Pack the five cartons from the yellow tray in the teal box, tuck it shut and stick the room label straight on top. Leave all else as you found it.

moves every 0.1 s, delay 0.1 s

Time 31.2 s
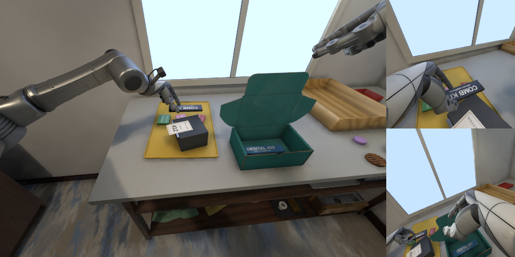C541 R559517335434564538550500587012t515530634i516571635m507547580r489544572e642544282 L483580380553585499501499400019t514475634i516428635m507452568r489453561e380553316 E500540

L521483450t500487497
L521483451500500500500t500487497
L524484452t500487497
L529486455499500500500t500487497
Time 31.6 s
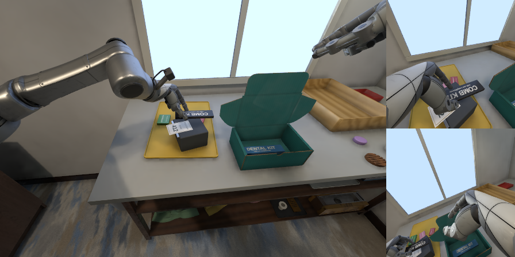C541 R559517335434564538550500587012t515530634i516571635m507547580r489544572e642544282 L492573360553585500501500400019t514475634i516428635m507452568r489453561e382547317 E500540

L537489460499500500500t500487497
L543492466500499500500t500487497
L548496475500499500500t500487497
L551499484500499500500t500487497
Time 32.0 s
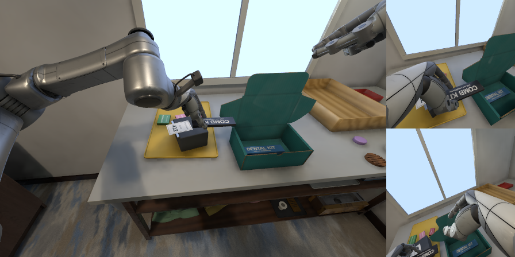C541 R559517335434564538550500587012t515530634i516571635m507547580r489544572e642544282 L510570346553585501503499400019t514475634i516428635m507452568r489453561e399542327 E500540

L552503493500498500500t500487497
L552506499500498500500t500487497
L552508504501498500500t500487497
L552508507501498500500t500487497
